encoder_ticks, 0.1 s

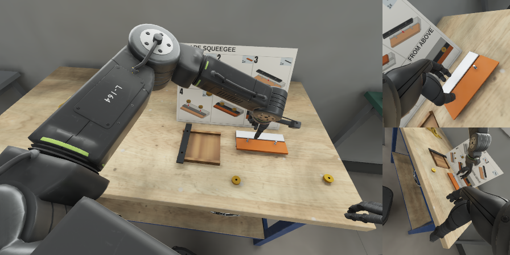R joints 83 99 -89 138 98 -50 -20, 342 -272 1007, 0 0 -100, 58 81 0, 81, tips 13 -10 103, 18 89 104, 3 90 105, -11 90 102, -24 88 86. L joints 101 11 -118 86 70 -61 90, 573 -4 948, -11 -1 -99, -99 -8 12, 38, tips 10 -14 103, 23 -65 107, 4 -64 107, -8 -34 55, -18 -33 49. Torso joints 747. Base. Head 27 49. Camera 123 32 1415, 59 30 -75, 45 -89 0
2997,3173,1035,3621,3164,1479,1823,81,13,-10,103,18,89,104,3,90,105,-11,90,102,-24,88,86,3195,2178,706,3030,2839,1357,3070,38,10,-14,103,23,-65,107,4,-64,107,-8,-34,55,-18,-33,49,747,0,0,2048,2350,2602

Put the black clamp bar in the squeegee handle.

2996,3174,1035,3620,3165,1478,1821,81,13,-10,103,18,89,104,3,90,105,-11,90,102,-24,88,86,3213,2369,728,3114,2969,1494,2684,41,11,-13,103,22,-66,107,4,-65,106,-8,-33,55,-17,-33,49,747,0,0,2048,2349,2602
